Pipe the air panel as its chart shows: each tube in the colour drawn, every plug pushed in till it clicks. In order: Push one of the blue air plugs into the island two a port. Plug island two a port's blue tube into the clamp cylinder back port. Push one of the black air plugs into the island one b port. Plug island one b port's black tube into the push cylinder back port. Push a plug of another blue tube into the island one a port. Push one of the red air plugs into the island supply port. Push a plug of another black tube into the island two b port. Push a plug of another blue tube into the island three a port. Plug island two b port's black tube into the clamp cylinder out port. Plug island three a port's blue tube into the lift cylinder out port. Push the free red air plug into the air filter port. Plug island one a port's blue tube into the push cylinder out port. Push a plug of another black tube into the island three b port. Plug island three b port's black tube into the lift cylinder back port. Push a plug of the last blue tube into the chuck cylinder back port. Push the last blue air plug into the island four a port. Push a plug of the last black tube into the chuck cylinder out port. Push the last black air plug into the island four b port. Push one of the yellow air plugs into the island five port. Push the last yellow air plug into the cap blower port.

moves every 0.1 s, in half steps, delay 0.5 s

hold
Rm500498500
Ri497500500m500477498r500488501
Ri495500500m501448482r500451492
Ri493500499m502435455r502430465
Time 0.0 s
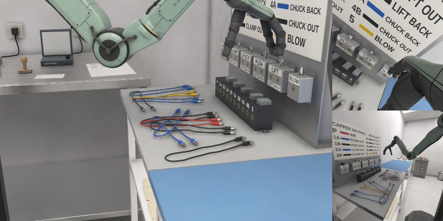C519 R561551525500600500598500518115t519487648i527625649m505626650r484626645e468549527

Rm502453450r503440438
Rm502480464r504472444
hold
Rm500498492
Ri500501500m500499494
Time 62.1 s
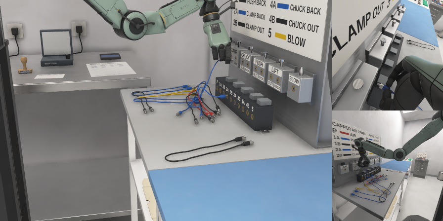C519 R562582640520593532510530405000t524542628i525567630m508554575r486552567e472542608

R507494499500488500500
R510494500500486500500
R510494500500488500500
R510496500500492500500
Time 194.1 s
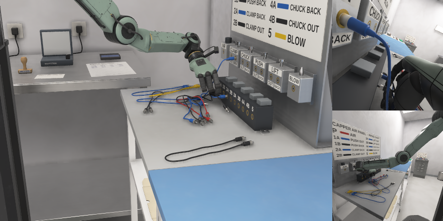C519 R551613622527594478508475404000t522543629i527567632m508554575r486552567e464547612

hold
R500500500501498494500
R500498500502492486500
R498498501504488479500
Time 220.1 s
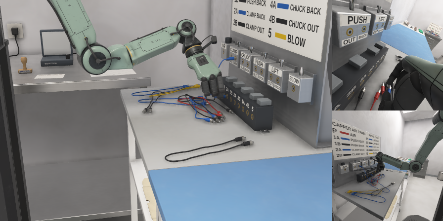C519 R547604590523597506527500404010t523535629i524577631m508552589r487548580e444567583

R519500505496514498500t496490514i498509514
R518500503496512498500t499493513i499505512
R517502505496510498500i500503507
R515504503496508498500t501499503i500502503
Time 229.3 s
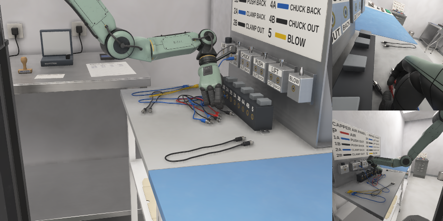C519 R554616594528596497475504403006t522538627i524573629m508553589r487548580e463555592

hold
hold
hold
hold
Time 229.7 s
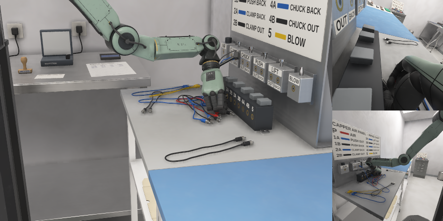C519 R556621595528596497474505404007t522538628i524575631m508553590r487548580e466553594

hold
hold
hold
hold
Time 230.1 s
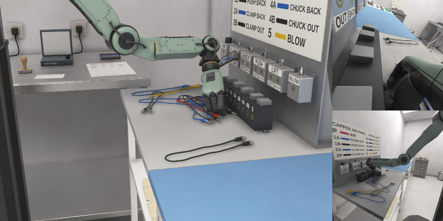C519 R556621596528596497474505403007t523538628i524575631m508553590r487548580e466553594

hold
hold
Ri499499499
hold
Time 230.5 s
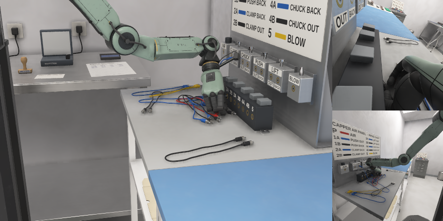C519 R556621596528596497474505403007t523538628i524575631m508553590r487548580e466553594

hold
hold
hold
Ri500500501
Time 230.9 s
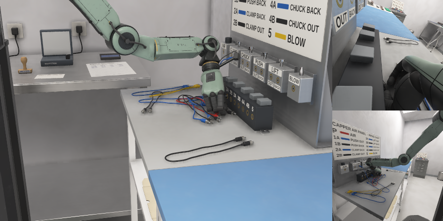C519 R556621596528596497474505403007t523538628i524575631m508553590r487548580e466553594

hold
hold
Rt499501500i500498500
Rt500504501i501495500
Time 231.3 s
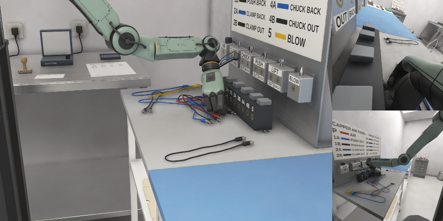C519 R556622596528596497474505403007t523538628i524575630m508553590r487548580e466553594

Ri501495500
Rt500504500i500495500
Rt500503500i500495500
Rt500503500i501495500
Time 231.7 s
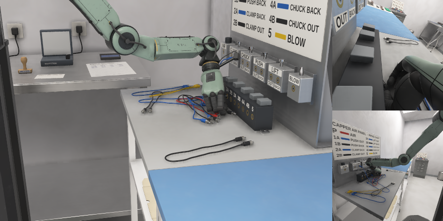C519 R556621596528596497474505403007t523538628i524575631m508553590r487548580e466553594

Rt500503500i501495500
Rt500504499i500500499
Rt500505499
Rt500505499
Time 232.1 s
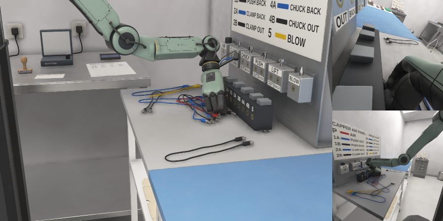C519 R556621596528596497474505403001t522542629i524570631m508553590r487548580e466553594

Rt500505500
Rt500505500
Rt500505500
Rt500505499i500499500
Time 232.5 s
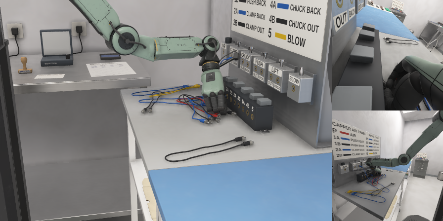C519 R556621596528596497474505404000t522544629i525566631m508553590r487548580e466553594

R497498500t500501498i500498499
R492492496500498500500t501504497i501495498m500500498r500500498
R488488494498486501500m500499496r500500496
R482488491495470504500
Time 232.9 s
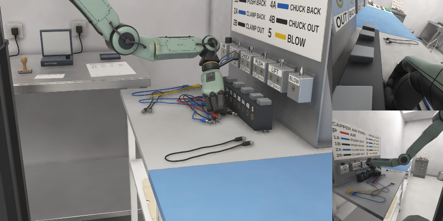C519 R556621596528596497474505403000t522548630i524569631m508553590r487548580e466553594

R481492489494454502500m500500496r500500496
R484498490494440502500m500500496r500500497
R490500490495432504500m500500496r500500497
R494502489497428503500m500500496r500501497
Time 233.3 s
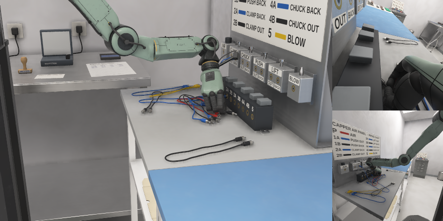C519 R555621595528596497475505403000t522549629i524569631m508553589r487548580e465554593

R498504491498430501500t501505498i501496498m500500497r500501497
R499506493498434501500t501505497i501495497m500501497
R502506493500448500500t501506497r500501498
R503510495500472500500i501494497m500501498
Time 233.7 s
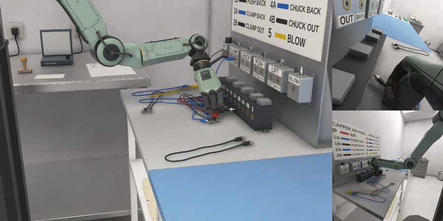C519 R552619594526597503508501400000t522550629i525567631m508553584r487548574e452563587

R503510497500488500500t501507496i501493496r500501499
Rr500501499
R500502500t501505497i501495497m500500499
Rt501504498i501496498r500501499
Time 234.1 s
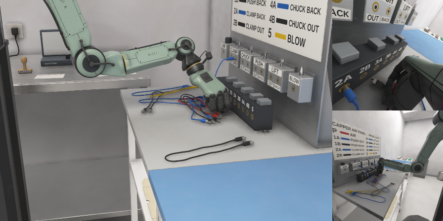C519 R551620592519597513557500418000t522550629i525568631m508553580r487549571e438569579

hold
hold
hold
hold
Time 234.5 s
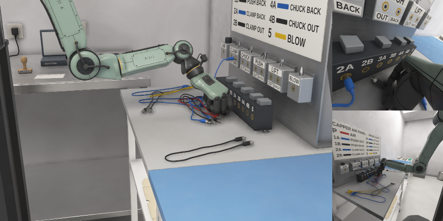C519 R551621592516598515568500427000t522550628i525568631m508554578r487551570e436570577

hold
hold
hold
hold
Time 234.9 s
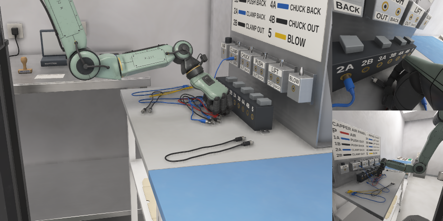C519 R551621592516597515568500427000t522550629i525568631m508554577r487552569e436570577

hold
hold
hold
hold
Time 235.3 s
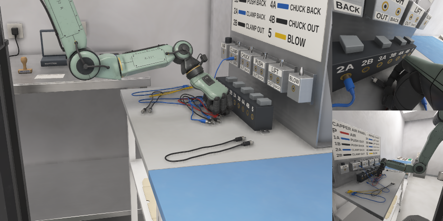C519 R551621592516597515568500427000t522550629i525568631m508554577r487552569e436570577

hold
hold
hold
hold
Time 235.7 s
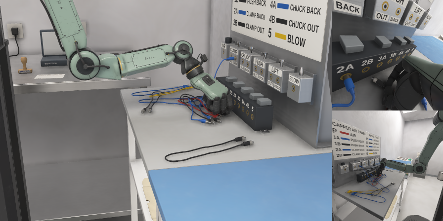C519 R551621592516597515568500427000t522550629i525568631m508554577r487552569e436570577

hold
hold
hold
hold
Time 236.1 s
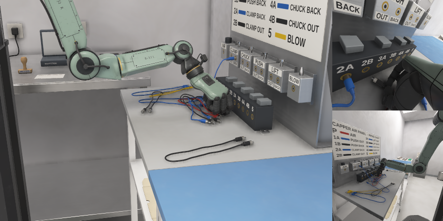C519 R551621592516597515568500427000t522550629i525568631m508554577r487552569e436570577

hold
hold
hold
hold
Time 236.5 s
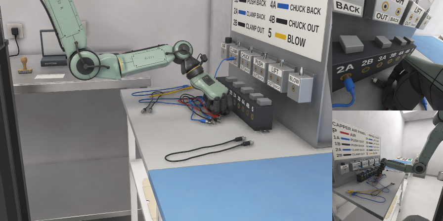C519 R551621592516597515568500427000t522550629i525568631m508554577r487552569e436570577

hold
hold
hold
hold
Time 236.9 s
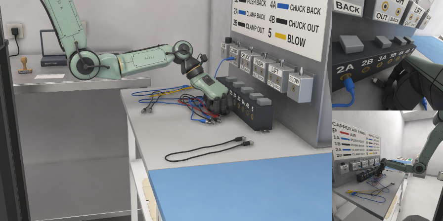C519 R551621592516597515568500427000t522550629i525568631m508554577r487552569e436570577

hold
hold
hold
hold
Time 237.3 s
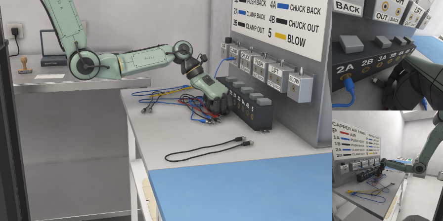C519 R551621592516597515568500427000t522550629i525568631m508554577r487552569e436570577

hold
hold
hold
hold
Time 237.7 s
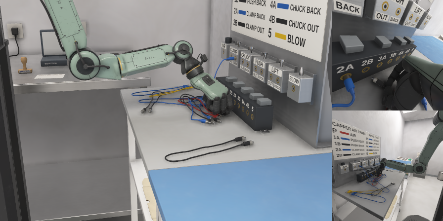C519 R551621592516597515568500427000t522550629i525568631m508554577r487552569e436570577

hold
hold
hold
hold
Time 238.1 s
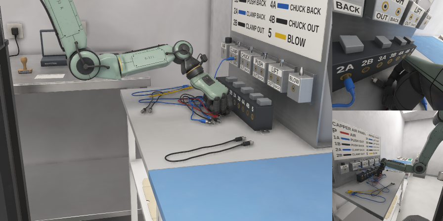C519 R551621592516597515568500427000t522550629i525568631m508554577r487552569e436570577

Rt500501499i500498498m500500502r500499501
Rt500493500i499504499m500499507r500498505
Rt500487501i499508500m500500507r500500508
Rt500486501i499509500m500500507r500499507
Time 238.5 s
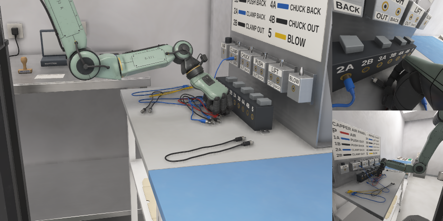C519 R551621592516597515568500427000t522550629i525568631m508554577r487552569e436570577

Rt500490500m500500503r500499506
Rt500496500m500499505r500498504
hold
Rm500500503
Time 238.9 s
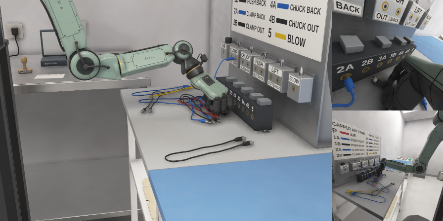C519 R551621592516597515568500427000t522549628i525569630m508553580r487550570e436570577

R500492500500502500500
R500484500500504500500
R498480501500516500500
R496482501500530500500
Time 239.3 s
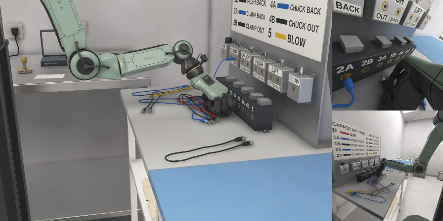C519 R551621592516597515568500427011t523535629i524577630m508553587r487549579e436570577

R496484501500538500500
R496488501500538500500
R498492501500524500500
R500498500498508501500
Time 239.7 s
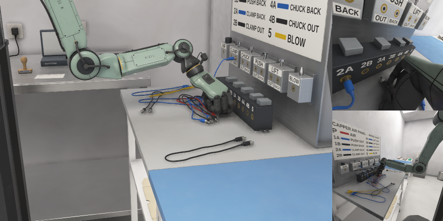C519 R551620592517597515567500426011t522535629i524578630m508552590r487548580e436570577

hold
hold
hold
hold
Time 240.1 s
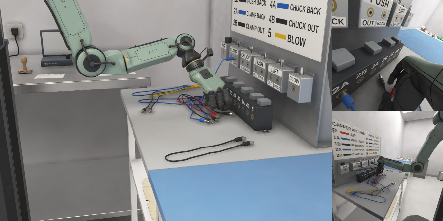C519 R550616592521597511545500411011t522535629i524578630m508552590r487548580e440568580

hold
hold
hold
hold
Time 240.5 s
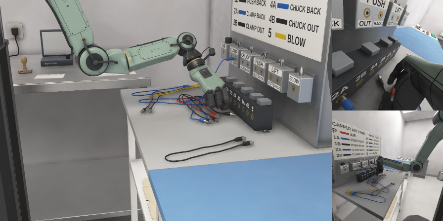C519 R550616592521597509542500409011t522535629i524578630m508552590r487548580e442567581

hold
hold
hold
hold
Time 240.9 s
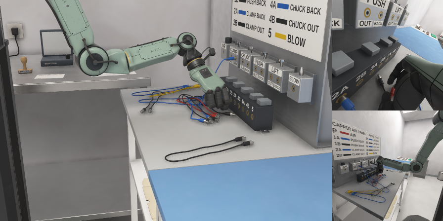C519 R550616592521597509542500409011t522535629i524578630m508552590r487548580e442567581

hold
hold
hold
hold
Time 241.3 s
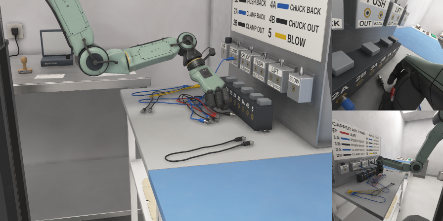C519 R550616592521597509542500409011t522535629i524578630m508552590r487548580e442567581

hold
hold
hold
hold
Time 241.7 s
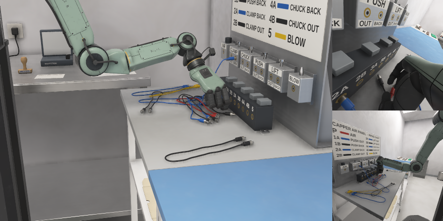C519 R550616592521597509542500409011t522535629i524578630m508552590r487548580e442568581

hold
hold
hold
hold
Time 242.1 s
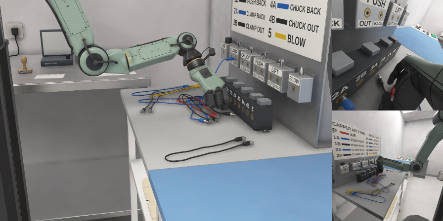C519 R550616592521597509542500409011t522535629i524578630m508552590r487548580e442568581

hold
hold
hold
hold
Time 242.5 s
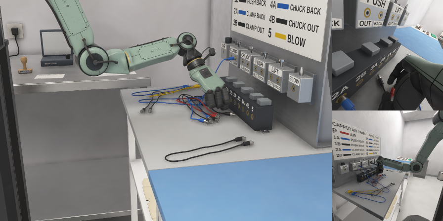C519 R550616592521597509542500409011t522535629i524578630m508552590r487548580e442568581

R507500497502518499500
R516502495502538499500
R523502494500548500500
R525502493500554500500
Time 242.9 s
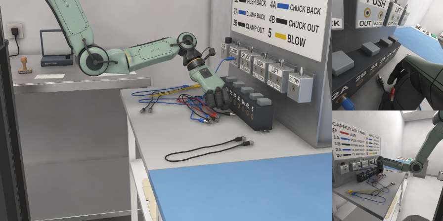C519 R550616592521597509542500409011t522535629i524578630m508552590r487548580e442568581

R523502494499552498500
R520508496500546500500
R514516499500530500500
R508520501500516500500
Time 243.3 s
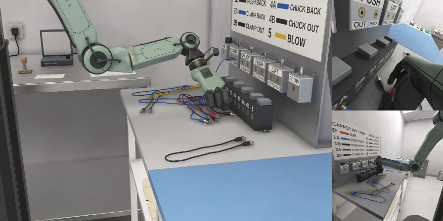C519 R552616591523597507529500404011t522535629i524578630m508552590r487548580e446566583

R503522500
R500516500
R499510498
hold
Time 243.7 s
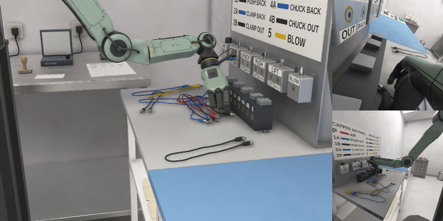C519 R557617589524597498491500400011t522535629i524578630m508552590r487548580e462557590

hold
hold
hold
hold
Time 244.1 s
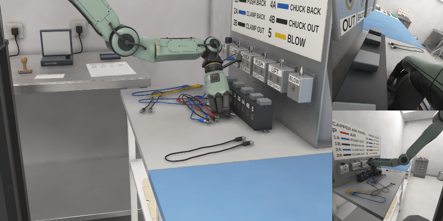C519 R558621589524597496484500401011t522535629i524578630m508552590r487548580e466553591

Rt499501500
R500502500
hold
hold
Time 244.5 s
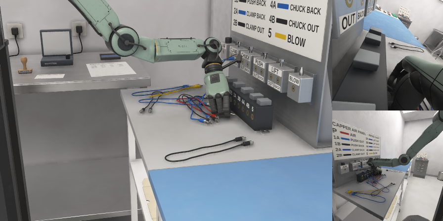C519 R558622589524597496484500401011t523535629i524578630m508552590r487548580e466553591

hold
hold
hold
Rt500499500
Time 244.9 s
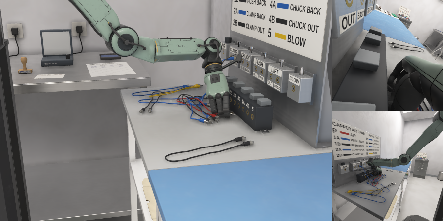C519 R558622589524597496484500401010t522536629i524578630m508552590r487548580e466553591

hold
R500502500t500501500i500498500
R500502500t500504500i500495500
R500504500
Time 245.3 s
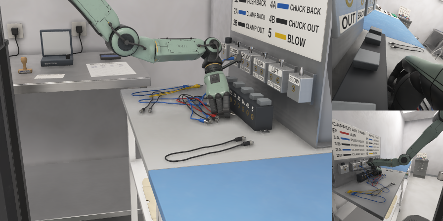C519 R558622589524597496484500401010t522536628i524578630m508552590r487548580e466553591

Ri500495500
R500502500i501496501
Ri501496501
Rt500501501i501495501
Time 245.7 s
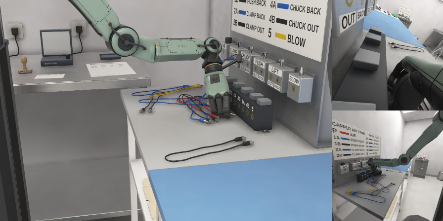C519 R558622589524597496484500401010t522536628i524577630m508552590r487548580e466553591

R500504500t500498501i499500500
Rt500501499i500499498m500500499r500500499
R500504500t500504498i500497497m500500496r500500496
Rt500505498i501495497
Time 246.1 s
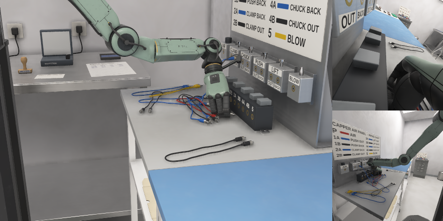C519 R558622589524597496484500401003t523540628i524571630m508552590r487548580e466553591

Ri501495498m500500496r500500496
Rt501505499i501495499m500500496r500500497
Rm500500496r500500497
Ri501495498m500500496r500500497
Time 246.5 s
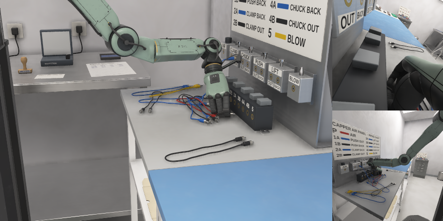C519 R558622589524597496484500401002t523540628i524569630m508553590r487548580e466553591

Rt501506498i501494498m500500496r500501497
Rt500506498m500500496r500501497
hold
Rm500501497r500501497
